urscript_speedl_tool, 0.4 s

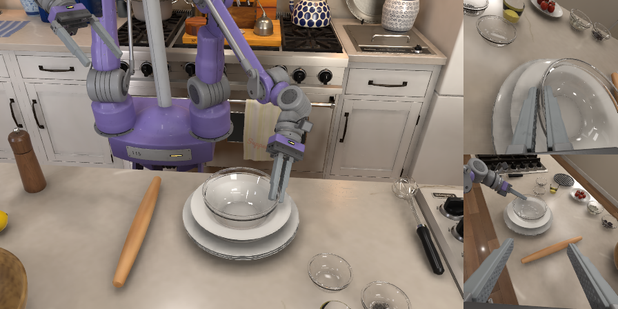R -290 315 859, 64 60 -49, -55 -9 -83, 80. L 105 575 685, -22 58 -79, -87 -48 -11, 9. Camera 661, 0 56 83, 100 -1 0

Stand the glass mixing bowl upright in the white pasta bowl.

speedl(in_tool([0.000, 0.000, 0.000, 0.00, 0.00, 0.00]), a=5) # right
rq_move(0) # right
speedl(in_tool([-0.002, -0.001, 0.002, 0.00, 0.02, 0.02]), a=5) # left
rq_move(194) # left
